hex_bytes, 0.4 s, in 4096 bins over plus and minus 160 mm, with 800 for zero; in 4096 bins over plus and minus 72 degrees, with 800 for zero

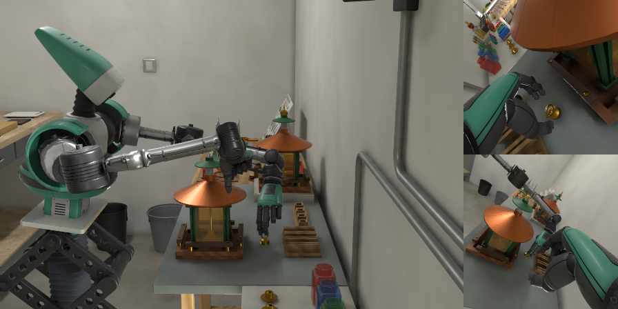R -9 416 1431, -1 94 34, 14 -34 93, 24, tips 15 20 124, 15 74 125, 6 43 74, -10 40 66, -21 39 59. L 96 643 1698, 0 100 0, 22 0 98, 49, tips 15 -15 124, 24 -79 125, 6 -78 125, -10 -40 66, -22 -39 60. Base. Camera 700, 0 23 97, 100 1 0

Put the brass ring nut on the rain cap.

7FD7FB804800800800BF180080080080080080080080080080080080080080080080D8099C68008007F27DE800800800800800800800800800800800800800800800800800800
